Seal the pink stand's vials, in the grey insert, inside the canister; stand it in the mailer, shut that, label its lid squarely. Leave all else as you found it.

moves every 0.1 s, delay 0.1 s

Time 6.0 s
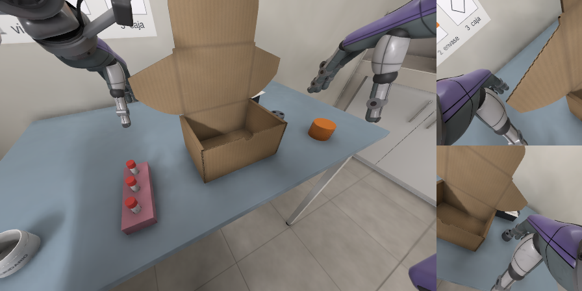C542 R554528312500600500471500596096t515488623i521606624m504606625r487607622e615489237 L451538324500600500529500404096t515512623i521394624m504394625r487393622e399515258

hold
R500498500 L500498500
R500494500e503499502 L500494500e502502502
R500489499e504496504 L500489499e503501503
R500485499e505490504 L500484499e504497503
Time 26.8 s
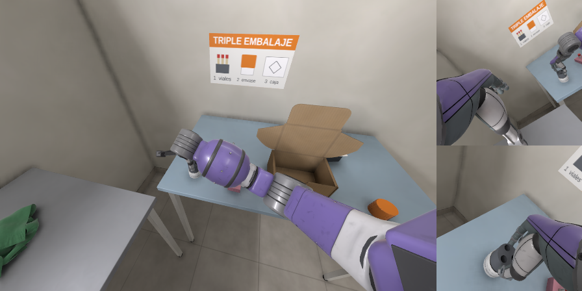C542 R474615349499600500498500600026t515519624i516575625m506545563r490543556e543585297 L393544283505597525479526406096t515512623i521394624m504394625r487393622e388513175

R500515500t502514498
R501516500t501511498i500489498
R500511500t500504500i500496500
R500504500500500499500t499499500i500501500
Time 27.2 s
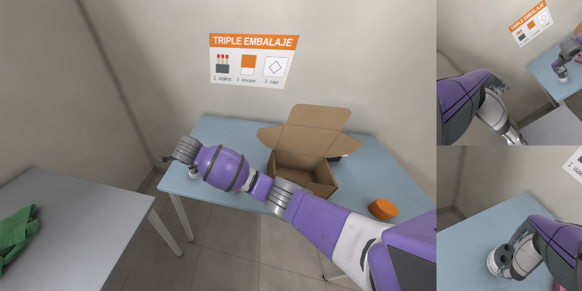C542 R474621349499600500498500600027t515518624i515575625m506545563r490543556e544587295 L393544283505597525479526406096t515512623i521394624m504394625r487393622e388513175

Rt500499500i501501500
Rt500498500i501502500
Rt500498500i500502500
Rt500494500i500506500m500500502r500499502
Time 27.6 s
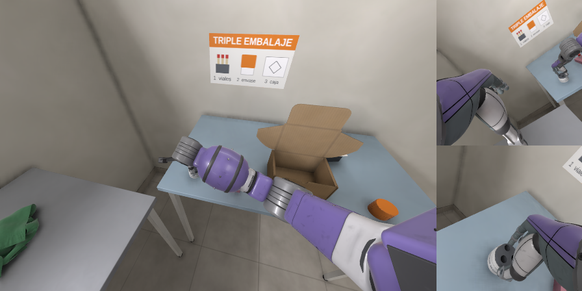C542 R474621349500600500498500600030t515516624i516578625m506545563r490543556e543587295 L393544283505597525479526406096t515512623i521394624m504394625r487393622e388513175

Ri500507500m500499506r500499505
Ri500504500r500498507
Rm500500506r500498506
Rm500500506r500499505
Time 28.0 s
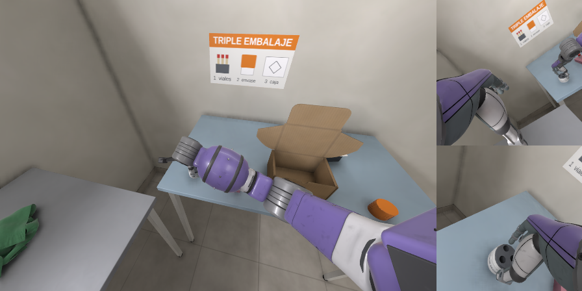C542 R474621349500600500498500600038t515511624i516583625m506544569r490541562e543587295 L393544283505597525479526406096t515512623i521394624m504394625r487393622e388513175

hold
Rm500500503r500500502
hold
Rm500500501r500500501
R501498500
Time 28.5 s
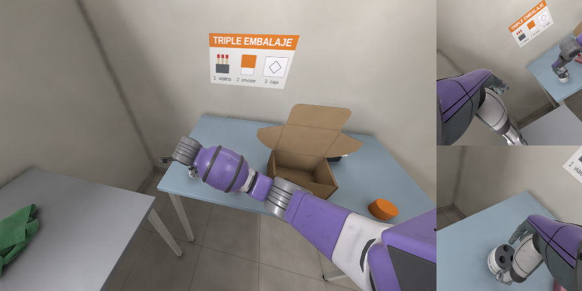C542 R474621349500600500498500600038t515510624i516583625m506544574r490540565e543587295 L393544283505597525479526406096t515512623i521394624m504394625r487393622e388513175

R501491500
R504484499500498500500t500503500i500497500
R515484495500491500500t500504500i500496500e524496505
R528489491500484500500t500502500i500498500
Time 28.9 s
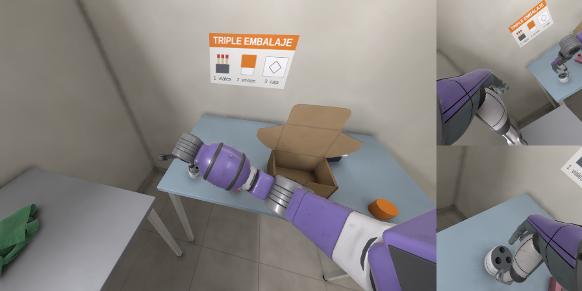C542 R477616349500600500492500600035t515512624i516581625m506544574r490540566e547586296 L393544283506597525479526406096t515512623i521394624m504394625r487393622e388513175

R536495489499480500500i500499500
R539496488499478501500t500505500i500494500m500500499r500500499
R538497487499477501500t500501500i500498500m499500500r500500501
R538497487500477500500t500504500i499495500m499500500
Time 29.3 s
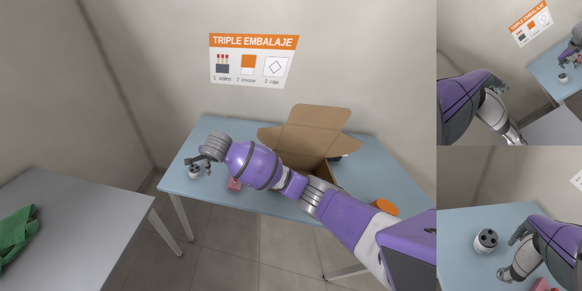C542 R492614344500600500463500593030t515516624i516577626m506544574r490540565e570584293 L393544283506597525479526406096t515512623i521394624m504394625r487393622e388513175

R538497488500478500500t500504500i500496500m500500501r500500501
R539498488500478500500i500495500
R538498488499478500500t500504500i500495500
R537497488499479500500t500504500i500496500
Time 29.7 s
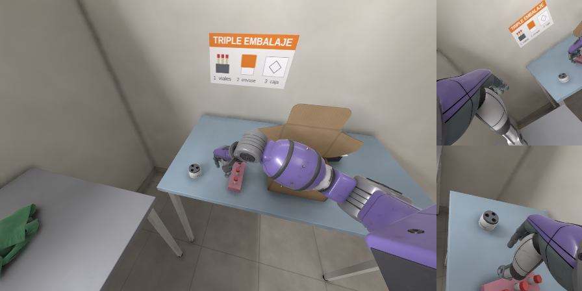C542 R508613338500600500435500576024t515519624i515572626m506543575r490540567e591576288 L393544283506597525479526406096t515512623i521394624m504394625r487393622e388513175

R531497490500483500500t500504500
R524498492500487500500t500501500
R513499496499492500500t500505499i500493499m500500498r500500498
Rt500502500i500499500m500500499r500500499
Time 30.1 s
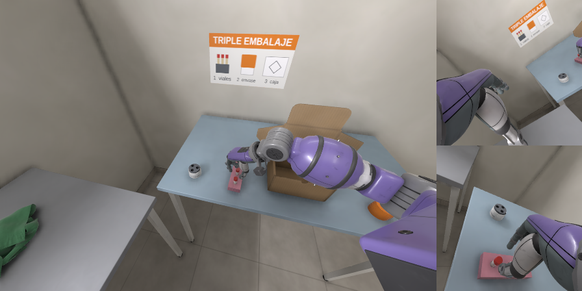C542 R518612335500600500422500562019t515523624i516569625m506543574r490540566e602567283 L393544283506597525479526406096t515512623i521394624m504394625r487393622e388513175

Rt500505499i500496499
R500500500t499500500i499503500m500500501r500500501
R500501499t499501500i499498500
R498506497t500499500i499500500
R495512495t501504499i501495499m500500499r500500499e499503499
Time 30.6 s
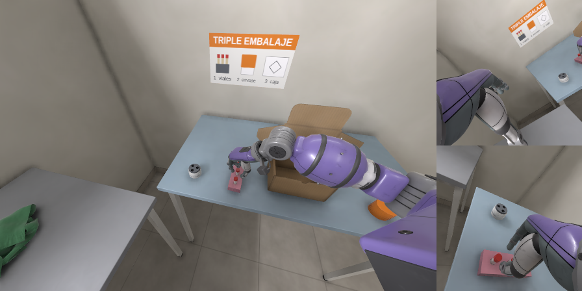C542 R518612335500600500421500562015t515526624i515567625m506543574r490540566e602568283 L393544283505597525479526406096t515512623i521394624m504394625r487393622e388513175

R496515496t500503500i500498500m500500501r500499500
R498515498t500503500i500497500m500501500r500500499
R499510499t500505499i500494499m500500498r500500498
R500504499t500498500i500501500m500501500r500500501
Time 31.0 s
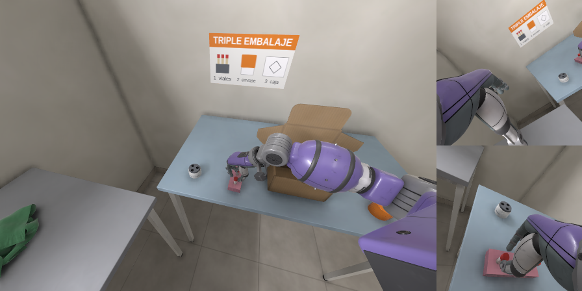C542 R516618334500600500421500562010t515529624i515564625m506544574r490540566e601569282 L393544283505597525479526406096t515512623i521394624m504394625r487393622e388513175

Rt500502500i500498500m500499500r500500501
Rt500498501i500501501m500500502
Rt500502501i500497501
Rt500503501i500497501
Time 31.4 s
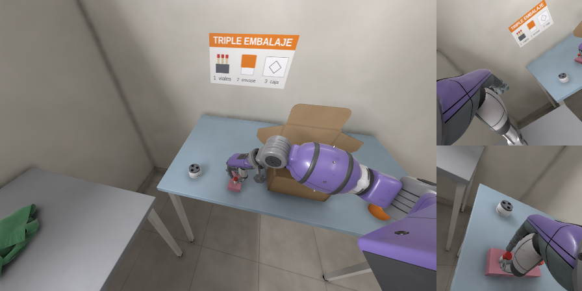C542 R517618333500600500421500562009t515529624i515563625m506543574r490540566e601569282 L393544283505597525479526406096t515512623i521394624m504394625r487393622e388513175

Rt500504500i501495500
Rt500505500i501493500
Rt500501499i500497499
Rt500506499i500494498m500500499r500500499
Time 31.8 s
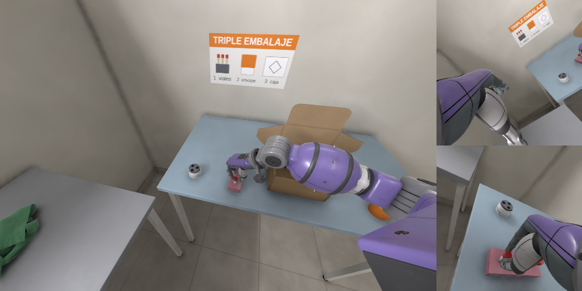C542 R517618333500600500421500562005t515532625i516559627m506544575r490540566e601569282 L393544283505597525479526406096t515512623i521394624m504394625r487393622e388513175

Rt501510497i502490496m500500497r500500497
Rt501513496i502489496
Ri502489496m500500497r500500497
Rt501513496i501488496m500500497r500500497
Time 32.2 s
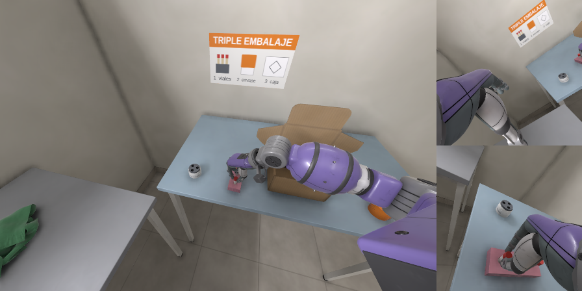C542 R517618333500600500421500562003t515533624i516558626m506544572r490540563e601569282 L393544283505597525479526406096t515512623i521394624m504394625r487393622e388513175

Rt501512497m500500497
Ri502488496m500500497r500500497
hold
Rm500500497r500501497
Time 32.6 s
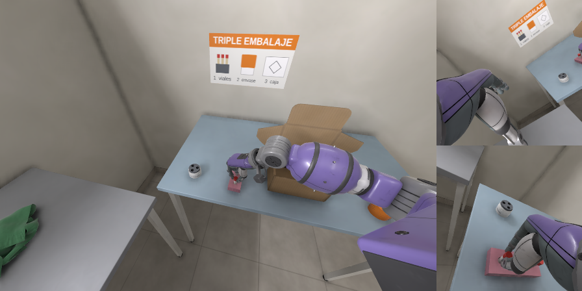C542 R517618333500600500421500562003t515533624i516558626m507544569r490540560e601569282 L393544283505597525479526406096t515512623i521394624m504394625r487393622e388513175

R500499500
R500490500
R498481501t502512496m500500497r500501498
R490477504500499500500
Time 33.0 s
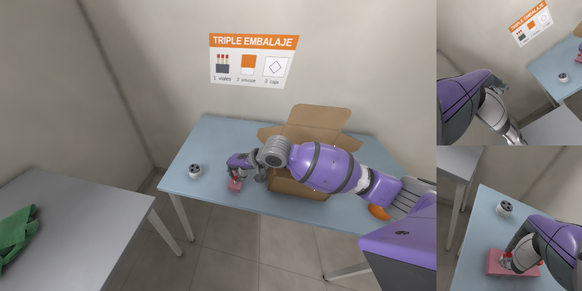C542 R517616334500600500421500562003t515533624i516558626m507544566r490541558e601568283 L393544283505597525479526406096t515512623i521394624m504394625r487393622e388513175

R479478509500498500500
R466484515500497500500m500501498r500501499
R457490519500496500500
R453494520500496500500
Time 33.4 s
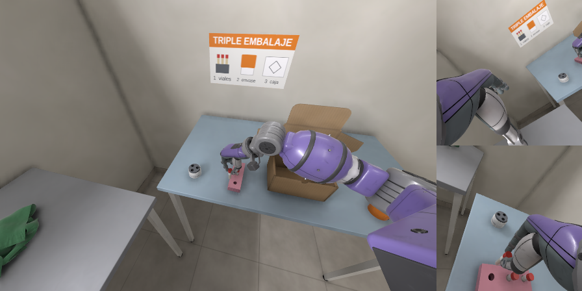C542 R506608338500600500420500559003t515533624i516558626m507545563r490542556e589572292 L393544283505597525479526406096t515512623i521394624m504394625r487393622e388513175

R453494520501496500500
R453494519501496500500
R453494520500496500500
R455494519500497501500
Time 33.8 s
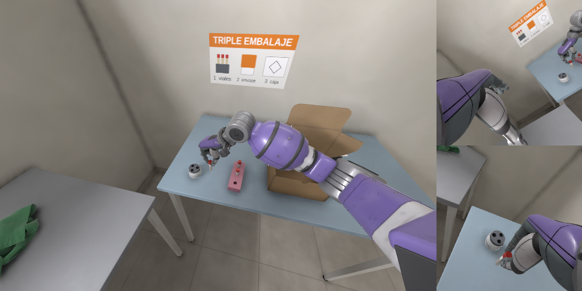C542 R487606346500600500416500554004t515533624i516558626m507545562r490543555e569574302 L393544283505597525479526406096t515512623i521394624m504394625r487393622e388513175

R460496517501497501500
R474503512
R487510506501499500500
R496510502
